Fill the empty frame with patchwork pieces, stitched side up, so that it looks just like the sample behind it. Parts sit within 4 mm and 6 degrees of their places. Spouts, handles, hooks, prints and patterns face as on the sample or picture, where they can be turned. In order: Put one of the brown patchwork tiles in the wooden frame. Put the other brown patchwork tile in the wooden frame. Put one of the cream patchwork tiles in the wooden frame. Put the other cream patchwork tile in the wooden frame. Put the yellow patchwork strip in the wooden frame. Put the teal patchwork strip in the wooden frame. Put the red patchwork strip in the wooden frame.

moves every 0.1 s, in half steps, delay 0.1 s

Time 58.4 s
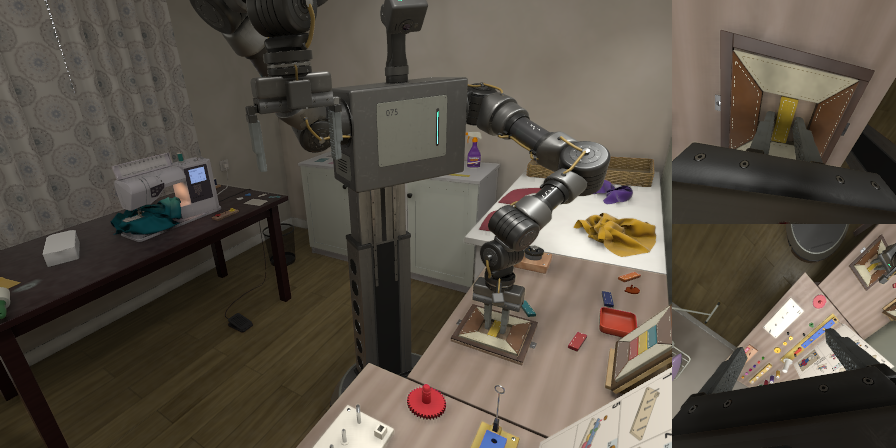C522 R483536400500600500593500537110e450468455 L588667457500600499419501558027e639569476

L518464514500490500500
L537460528500480500500
L555470542502470500500
L565484550502462500508
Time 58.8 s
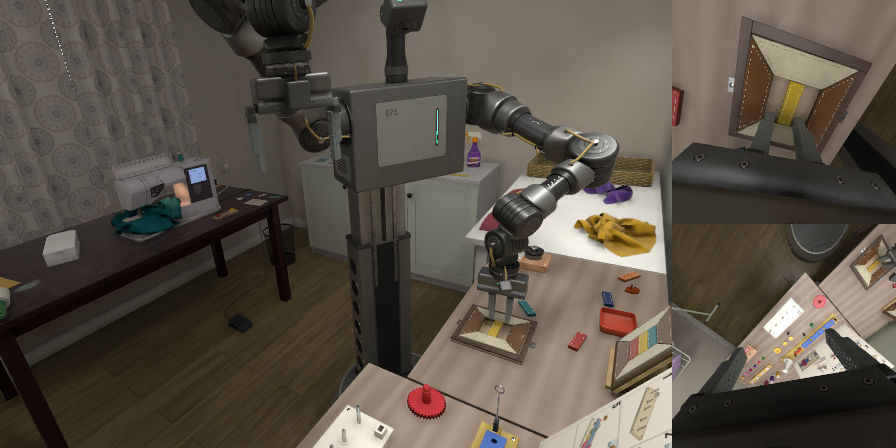C522 R483536400500600500593500537110e450468455 L594660462500600499412500548027e647565479

L571496553502458500500
L570500555500458500500
L571500553500460500500
L567502552502462500500
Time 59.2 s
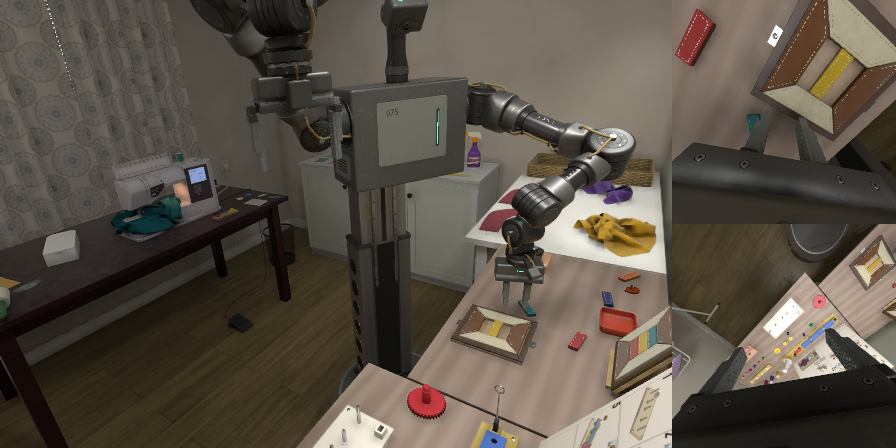C522 R483536400500600500593500537110e450468455 L609659472500600499402500521035e661565489

L556506544502468500500
L546510536502474500500
L528516522500484500500
L512520511500492500500
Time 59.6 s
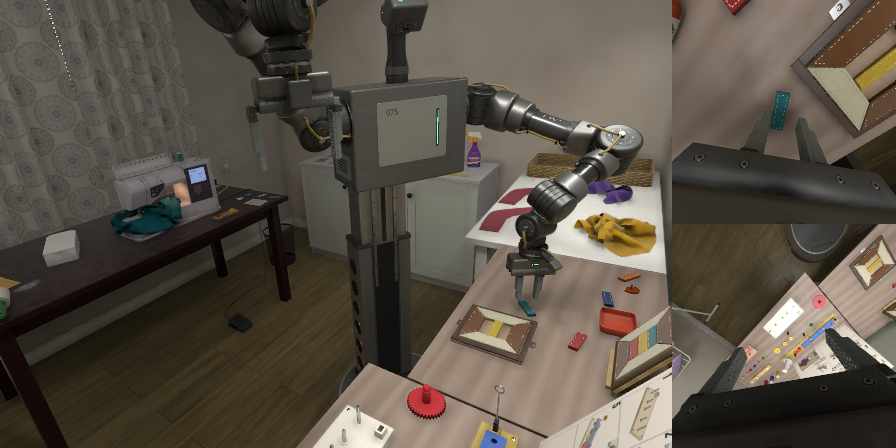C522 R483536401500600500593500537110e450468455 L618661480499600500400499502035e670567499

L504516503
L500508500
hold
hold
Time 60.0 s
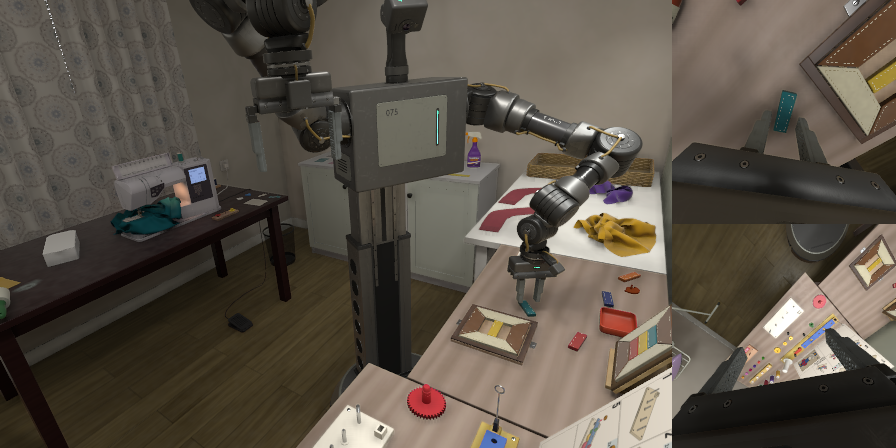C522 R483536400500600500593500537110e450468455 L618663480500600500400500501035e670568499

hold
hold
hold
L500512498
L500522498
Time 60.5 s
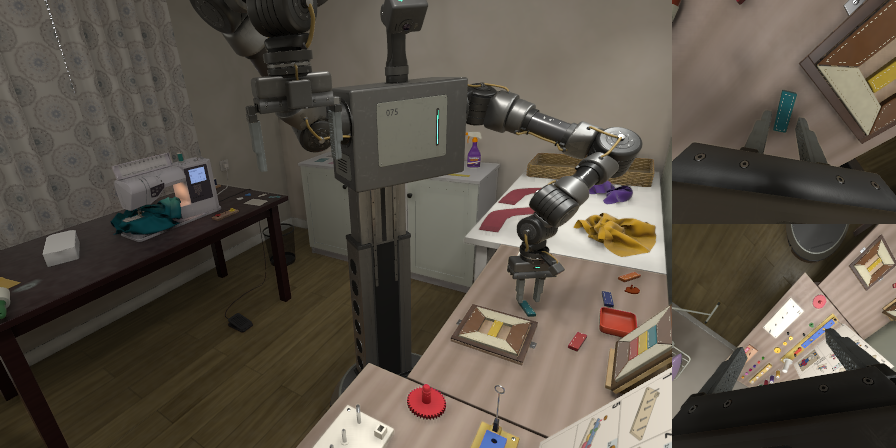C522 R483536401500600500593500537110e450468455 L618663480500600500400500501035e670568499

L500528500
L500526500e493510496
L500518500e495506497
L500510498
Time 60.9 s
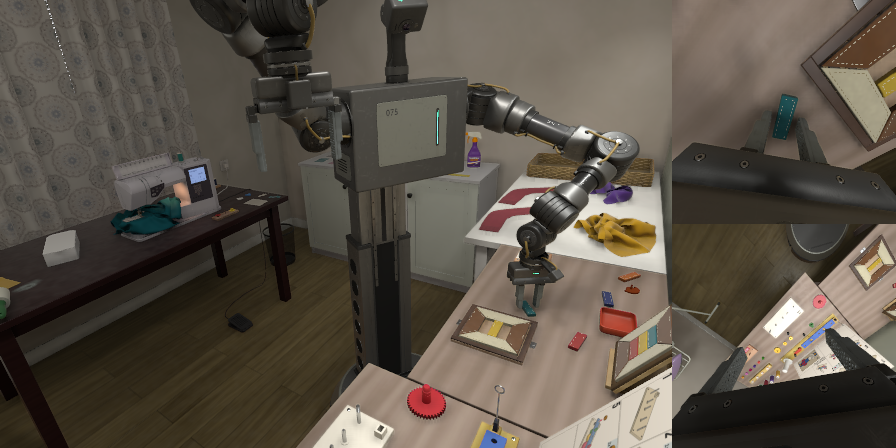C522 R483536401500600500593500537110e450468455 L618669480500600500400500501035e669571499

hold
hold
L500500502
L500500502500500500486
hold
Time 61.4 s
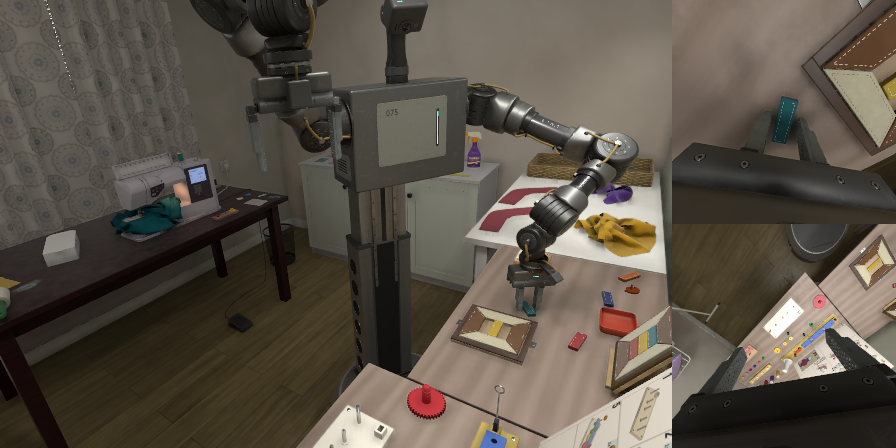C522 R483536401500600500593500537110e450468455 L618669480500600500400500501035e669571499

hold
hold
hold
hold
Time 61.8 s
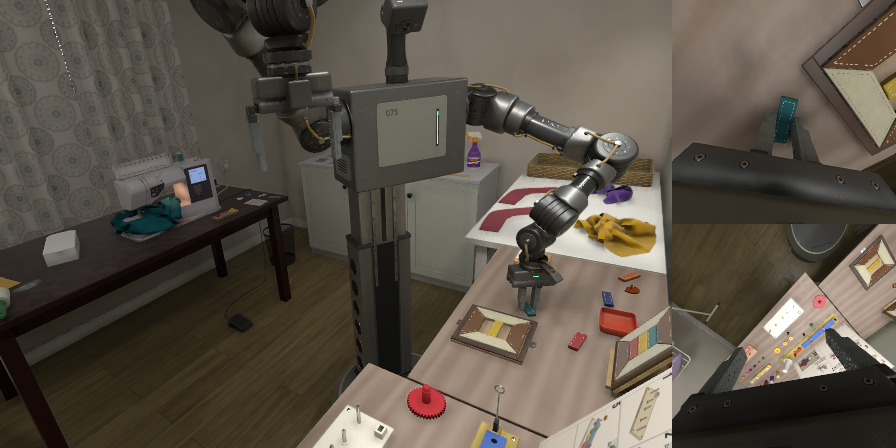C522 R483536400500600500593500537110e450468455 L618669480500600500400500501022e669571499

L500494500
L498484498
L492466490500506500500
L478450477500516500500
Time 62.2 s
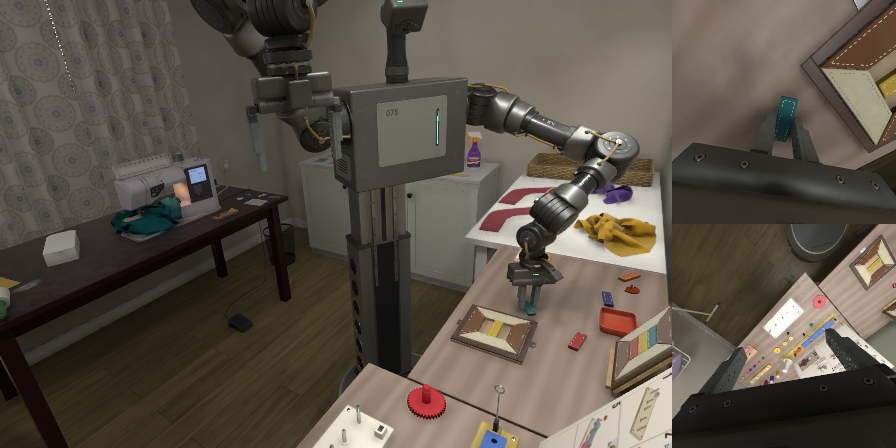C522 R483536401500600500593500537110e450468455 L618666479500600500400500502022e669569498

L463450462500526500500
L449462449500534498500
L441478441500538498500
L437490438500540500500
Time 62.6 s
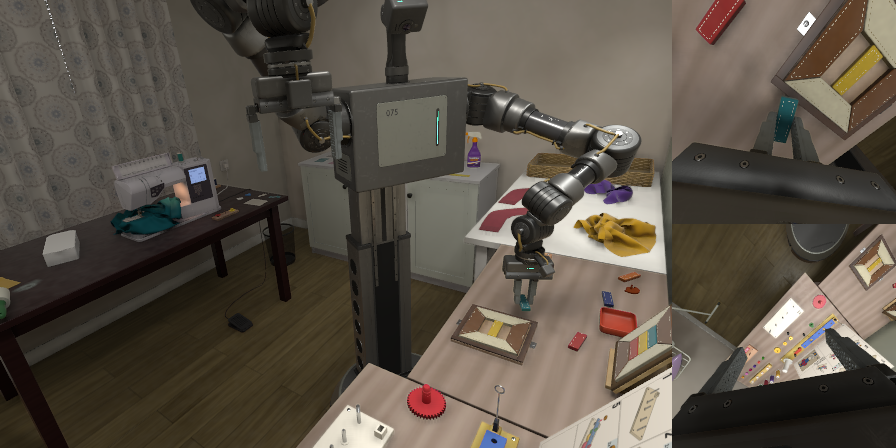C522 R483536401500600500593500537110e450468455 L609658470500600500403500524022e660564488

L441498439500540500500
L441500439500540500500
L448502445500536500500
L456506454500530500500
